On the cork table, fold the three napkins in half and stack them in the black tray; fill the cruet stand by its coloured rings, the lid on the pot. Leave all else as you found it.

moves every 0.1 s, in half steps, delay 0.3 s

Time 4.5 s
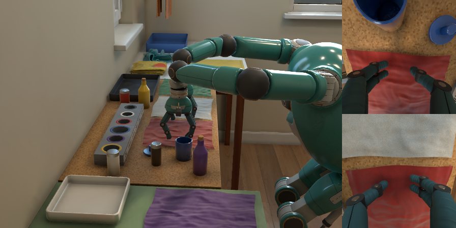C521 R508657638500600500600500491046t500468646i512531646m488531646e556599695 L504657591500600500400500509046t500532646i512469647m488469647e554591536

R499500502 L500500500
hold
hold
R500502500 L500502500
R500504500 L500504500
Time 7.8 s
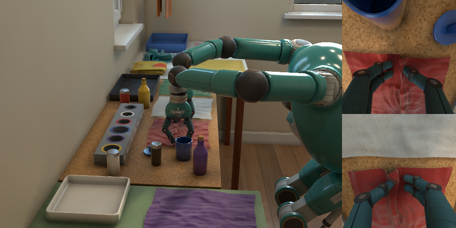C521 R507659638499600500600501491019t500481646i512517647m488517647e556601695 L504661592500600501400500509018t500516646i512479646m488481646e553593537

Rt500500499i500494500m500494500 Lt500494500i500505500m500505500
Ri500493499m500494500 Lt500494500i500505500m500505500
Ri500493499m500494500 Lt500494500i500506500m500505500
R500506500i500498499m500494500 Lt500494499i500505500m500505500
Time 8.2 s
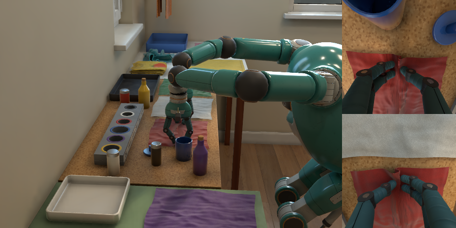C521 R507659638499600500600501491008t500486646i512511647m488512647e556601695 L504661592500600500400500509008t500510646i512483647m488486647e553593537

Rm500494500 Li500506500m500506500
Rt500507498i500494498m500495498 Lt500497499i500507500m500506500
Rt500517492i500485493m500488493 Li500502499m500507499
R497506501t500526487i500479490m500482489 Lt500496498i500503499m500506499
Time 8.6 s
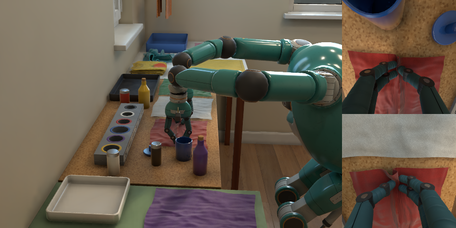C521 R508659638500600500600500491006t500484646i512507647m488505647e556601695 L503660592500600500400500509000t500506647i512488647m488491647e553592537

Rt500523487i500481490m500481489 L499508497t500484492i500512495m500511494
R497506501 L499506497t500475485i500520491m500519490
Lt500468479i500524487m500524486
Rm500481489 L501506498t500469480
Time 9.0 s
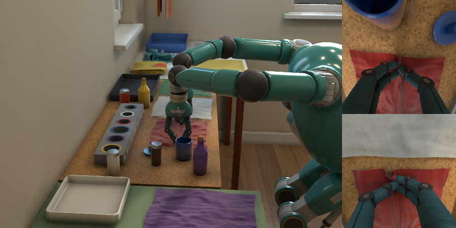C521 R508660638500600500600500491000t500493642i512500644m488500645e556601695 L504660592500600500400500509000t500507647i512489648m488493648e553592537

Rt500517490 Li500521489
R499506502 Lm500524487
L499506497
hold
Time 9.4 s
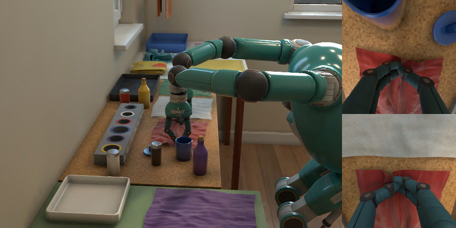C521 R508660638500600500600500491000t500496641i512496642m488501645e556601695 L503661592500600500400500509000t500505646i512494646m488493647e553593537

L501508498
hold
hold
L499506497
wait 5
L501508498
hold
R499508502 L501506498
hold
hold
R499500502 L499500497
R499492502 L499492497
R499482502 L499482497
R499472502 L501472498
R499466502 L501466498
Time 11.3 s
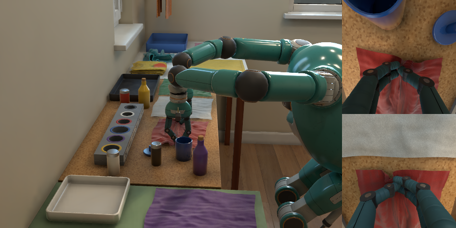C521 R508659638500600500600500491000t500496641i512496642m488500645e556601695 L503660592500600500400500509000t500505646i512494646m488493647e553593537

R499462502 L501462498
R499460502 L501460498
R500462500 L498462499
R499462502 L498462499
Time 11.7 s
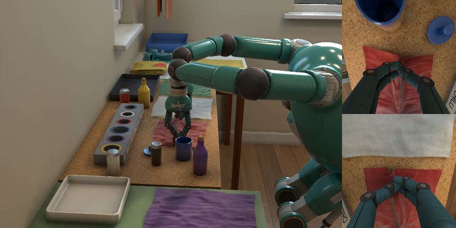C521 R508653638500600500600500491000t500496641i512496642m488500645e556599695 L503654591500600500400500509000t500505646i512494646m488493647e553591537

R499462502 L500462500
R499462502 L501462498
R500460500 L501460498
R500460500 L500462500
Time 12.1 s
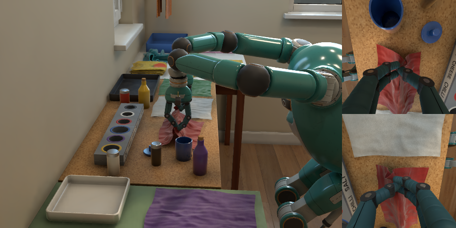C521 R508645638500600500600500491000t500496641i512496642m488500645e557595694 L503646592500600500400500509000t500505646i512494646m488493647e554588537

R499462502502502501500 L500462500
R499460502 L500462500
R500462500 L501462498
R499464502e506476487 L499464497
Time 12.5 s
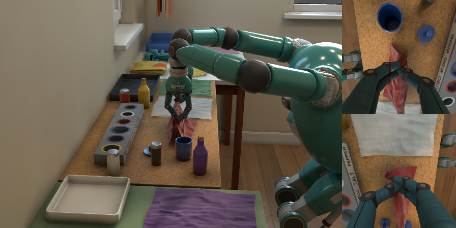C521 R508636638500600500600500491000t500496641i512496642m488500645e558591692 L503637592500600500400500509000t500505646i512494646m488493647e554586538

R499468502e506478487 L498468499
R499476502e503484488 L500476500
R500484500 L500484500e503488504
R502492501 L501492498
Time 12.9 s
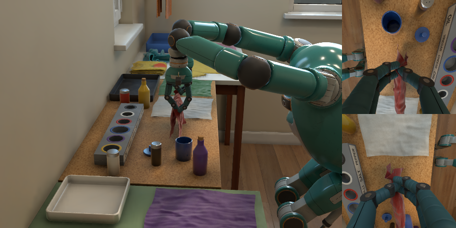C521 R507628638500600500600500490000t500496641i512496642m488500645e559586690 L503629591500600500400500509000t500505646i512494646m488493647e555583539

hold
R499502502501500498500
hold
hold
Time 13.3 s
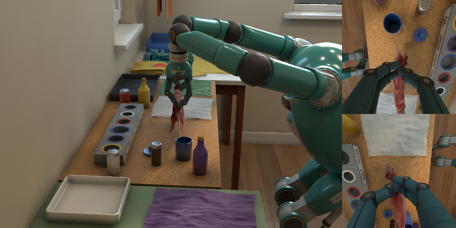C521 R508625638500600500600500490000t500496641i512496642m488500645e560584689 L504626592500600500400500509000t500505646i512494646m488493647e555581540

hold
hold
hold
hold
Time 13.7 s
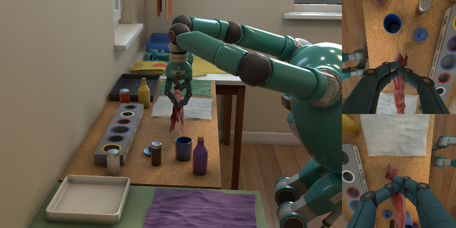C521 R507625638500600500600500491000t500496641i512496642m488500645e560584688 L504626592500600500400500509000t500505646i512494646m488493647e555581540

R506500512 L505502509
R511500523 L510502520
R516500536 L517500535
R522500546 L523500544
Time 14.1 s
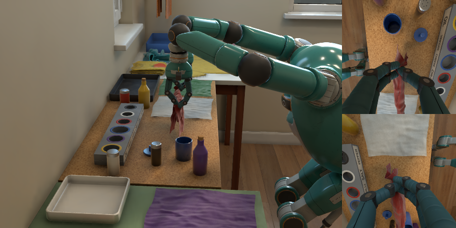C521 R508625638500600500600500491000t500496641i512496642m488500645e560584688 L504626592500600500400500509000t500505646i512494646m488493647e555581540

R527498555 L528500553
R531498561500500500500 L530498558500498500500
R532498564e511494580 L531498561
R530498563500500500500e515494576 L531500561
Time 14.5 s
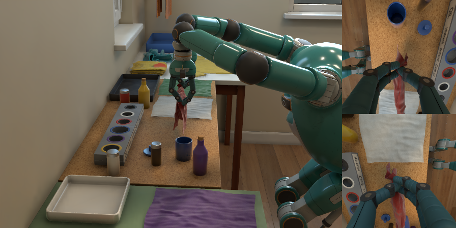C521 R512625646500600500600500491000t500496641i512496642m488500645e559583699 L508626600500600500400500509000t500505646i512494646m488493647e554581542

R531500561e517500572 L531500561
R533500562e521500572 L533500562
R533498562 L533498562
R531498561 L532498559
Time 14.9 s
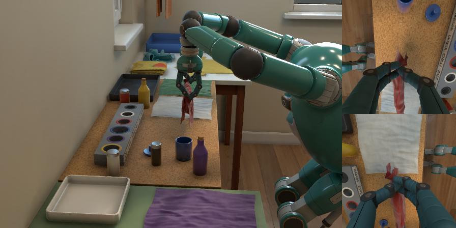C521 R519624659499600500600501491000t500496641i512496642m488500645e562583715 L514625613500600500400500508000t500505646i512494646m488493647e551579548

R529498556 L530500554e491486538
R525498550 L525502550
R521500539 L521500539
R514500527 L516500527
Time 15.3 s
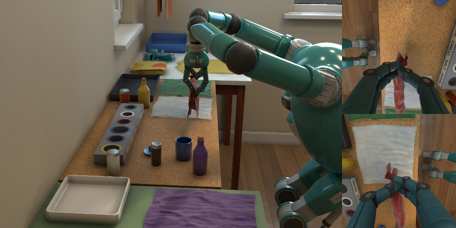C521 R526624672499600500600501491000t500496641i512496642m488500645e566583730 L521625625500600500400500508000t500505646i512494646m488493647e548577556

R507500514
L502502505
R502500501500500500500
hold
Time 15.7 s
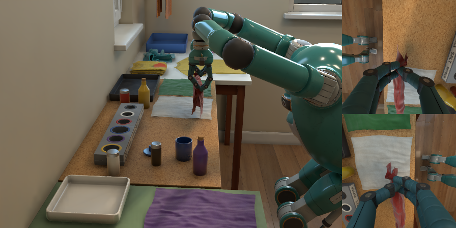C521 R530624679500600500600500491000t500496641i512496642m488500645e571583738 L525625633500600500400500508000t500505646i512494646m488493647e547575562

hold
hold
hold
B502498500
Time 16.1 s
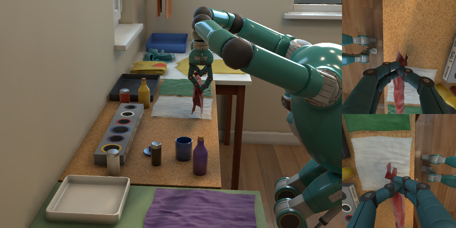C521 R530623680500600500600500491000t500496641i512496642m488500645e571583739 L525625633500600500400500508000t500505646i512494646m488493647e546575562

B504493500
B507488500
B510483500
B513479500
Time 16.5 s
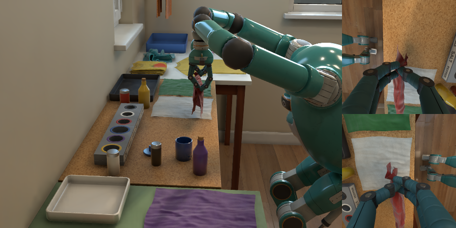C521 R530623680500600500600500491000t500496641i512496642m488500645e571583739 L525625633500600500400500508000t500505646i512494646m488493647e546575563

B516475500
B518471500
B520469500
B521467501
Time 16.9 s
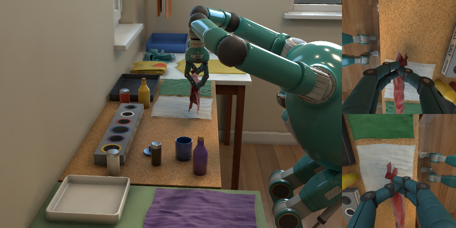C521 R526623688500600500600500491000t500496641i512496642m488500645e568583746 L522625642500600500400500508000t500505646i512494646m488493647e543575570

B522465501
B523463500
B523463500
R499500502 B523463500
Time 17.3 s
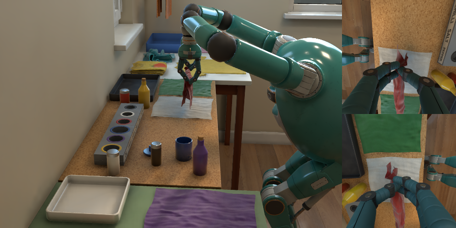C521 R520623703500600500600500491000t500496641i512496642m488500645e562583761 L515625657500600500400500508000t500505646i512494646m488493647e537575584

B523464500
B522465500
B520468500
B518471500
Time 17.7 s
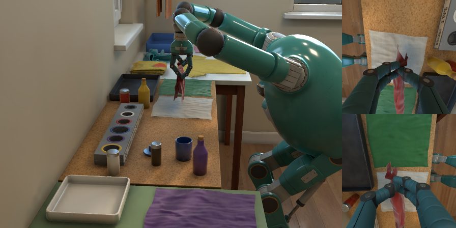C521 R512624721500600500600500491000t500496641i512496642m488500645e554583778 L508625675500600500400500508000t500505646i512494646m488493647e530575602

B516474500
B514478501
B511482500
B508486500
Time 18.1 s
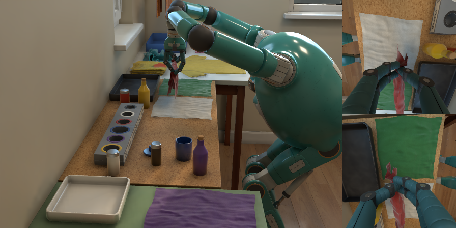C521 R506624736500600500600500491000t500496641i512496642m488500645e548583794 L502625690500600500400500508000t500505646i512494646m488493647e524575618

B505491500
B503496500
hold
hold
